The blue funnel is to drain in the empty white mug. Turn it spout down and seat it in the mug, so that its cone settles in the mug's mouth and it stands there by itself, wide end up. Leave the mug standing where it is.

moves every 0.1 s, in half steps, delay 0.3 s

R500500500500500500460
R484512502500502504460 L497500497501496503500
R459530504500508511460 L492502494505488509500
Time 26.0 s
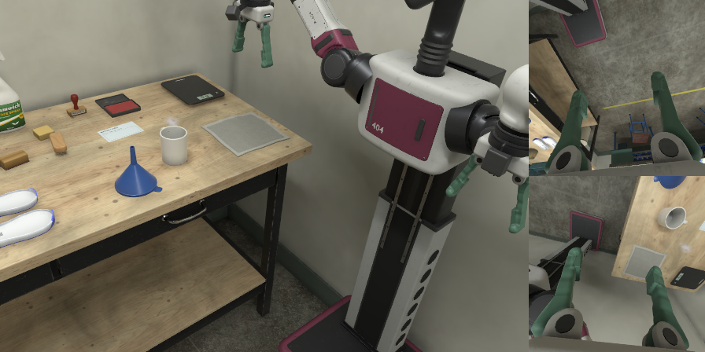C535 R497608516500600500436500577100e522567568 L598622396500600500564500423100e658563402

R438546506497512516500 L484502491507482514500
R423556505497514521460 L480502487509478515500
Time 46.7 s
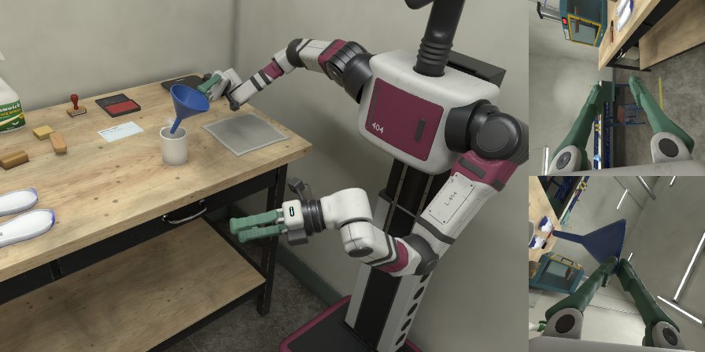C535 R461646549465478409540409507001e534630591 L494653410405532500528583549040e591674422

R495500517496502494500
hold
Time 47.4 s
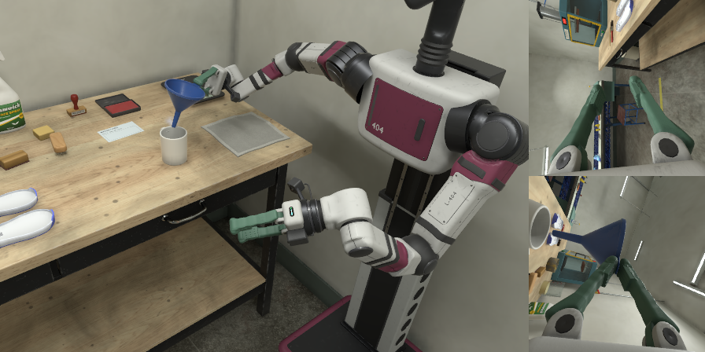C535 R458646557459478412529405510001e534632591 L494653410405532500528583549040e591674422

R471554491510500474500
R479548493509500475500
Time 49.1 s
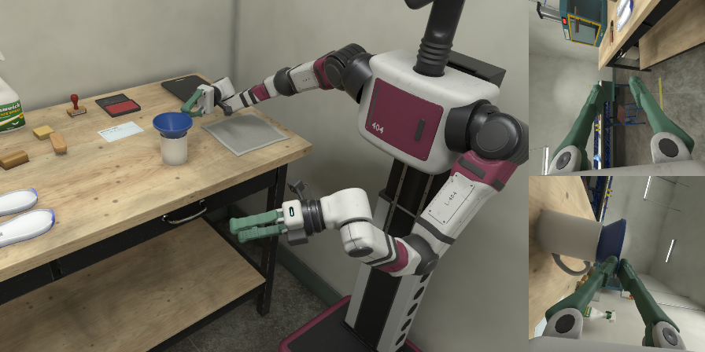C535 R449668555455499411501400501008e526648579 L494653410405532500528583549040e591674422

R503500503500500500524
R512498518
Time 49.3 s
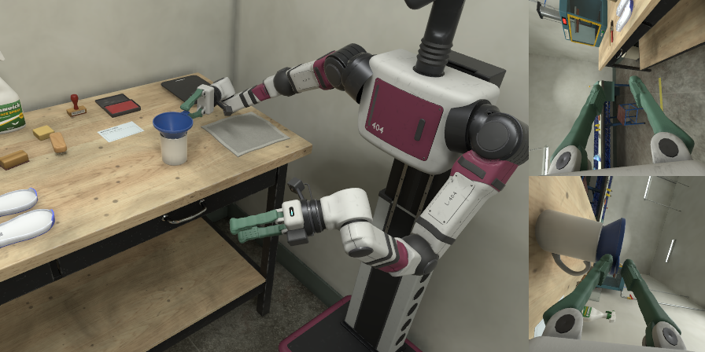C535 R449668555455499411501400501016e526648579 L494653410405532500528583549040e591674422

R523496537
R536492553
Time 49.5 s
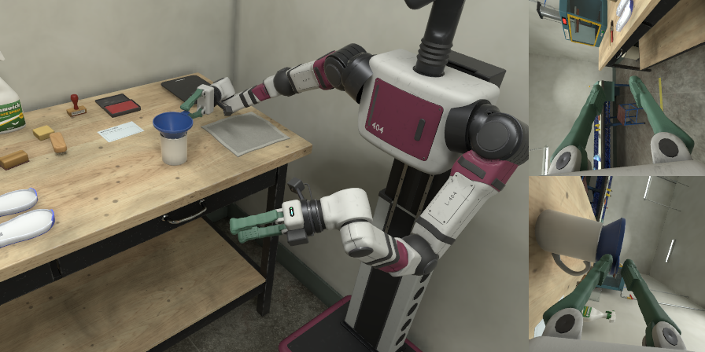C535 R449668555455499411501400501020e526648579 L494653410405532500528583549040e591674422

R543486561
R547480556
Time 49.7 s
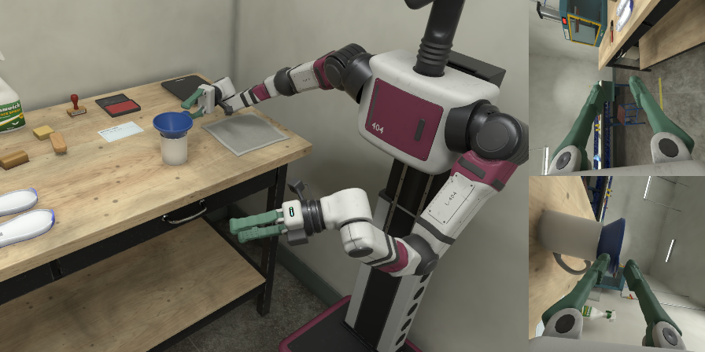C535 R451668557454499411501400501032e527648580 L494653410405532500528583549040e591674422

R543478545
R526484525
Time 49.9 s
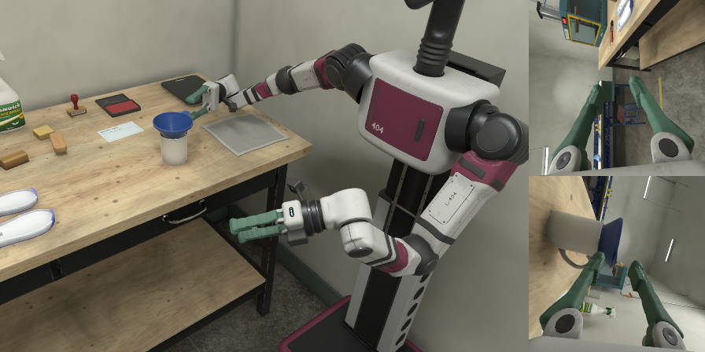C535 R456667566454499411501400501040e528646582 L494653410405532500528583549040e591674422

hold
hold
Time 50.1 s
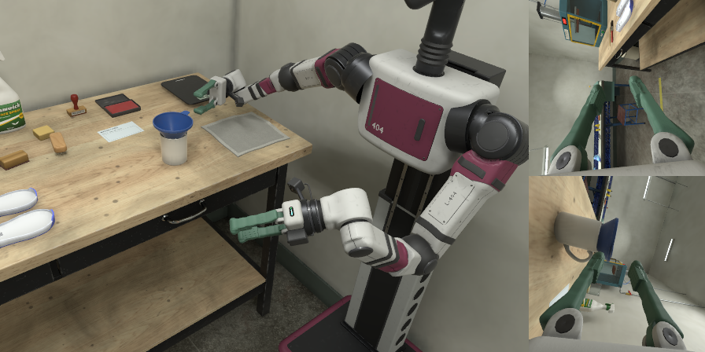C535 R460665570454499411501400501040e532644585 L494653410405532500528583549040e591674422

hold
hold
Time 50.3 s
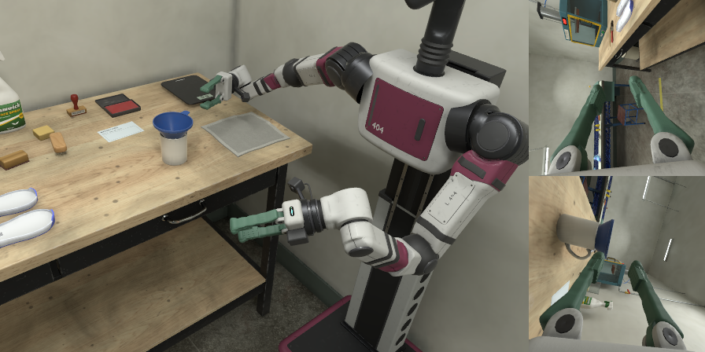C535 R463664572454499411501400501040e532643586 L495653410405532500528583549040e591674422

hold
hold
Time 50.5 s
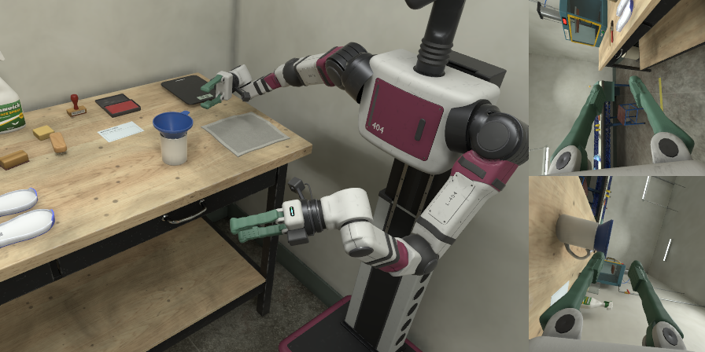C535 R462664572454499411501400501040e532643585 L494653410405532500528583549040e591674422

hold
hold
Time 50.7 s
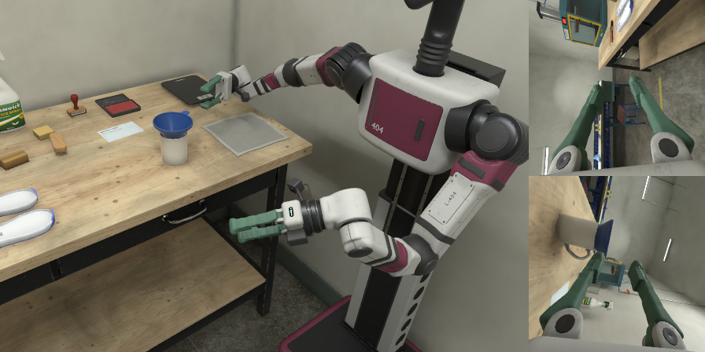C535 R462664572455499411501400501040e532643585 L494653410405532500528583549040e591674422

hold
hold
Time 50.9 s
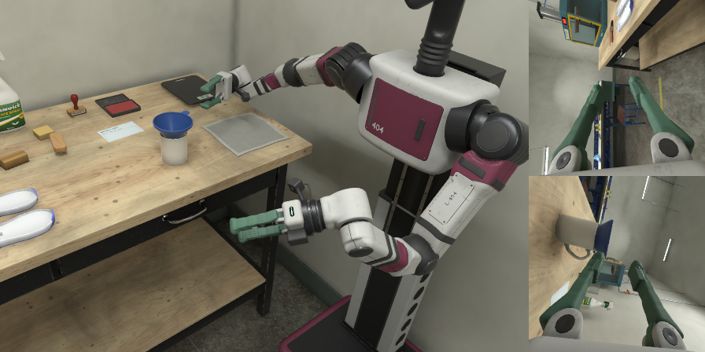C535 R462664572455499411501400501040e532643585 L495653410405532500528583549040e591674422

hold
hold
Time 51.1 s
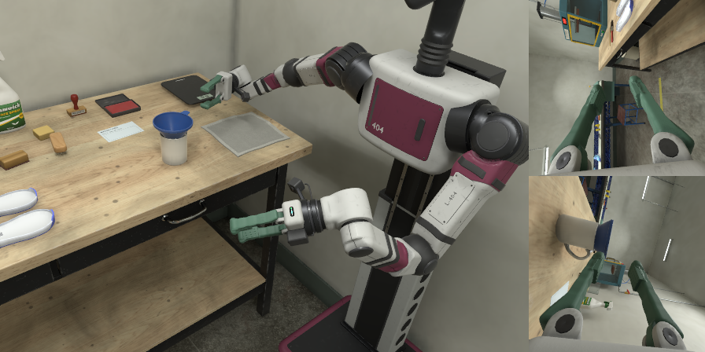C535 R462664572455499411501400501040e532643585 L494653410405532500528583549040e591674422

hold
hold
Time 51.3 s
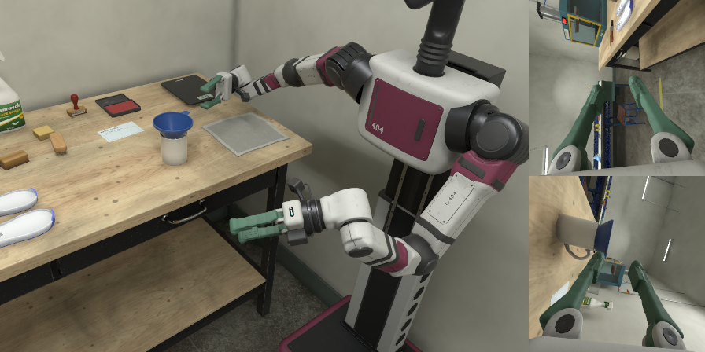C535 R462664572455499411501400501040e532643585 L494653410405532500528583549040e591674422

hold
hold
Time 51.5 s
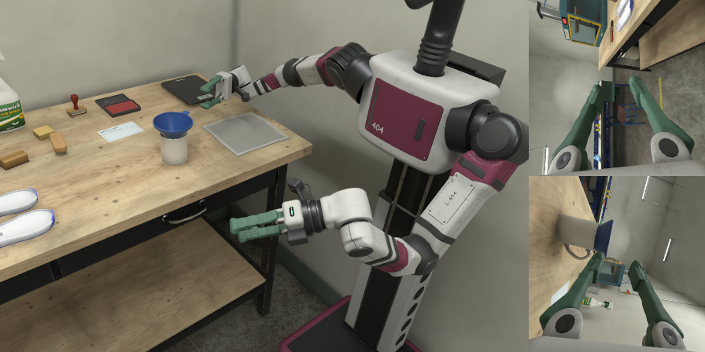C535 R462664572455499411501400501040e532643585 L495653410405532500528583549040e591674422

done
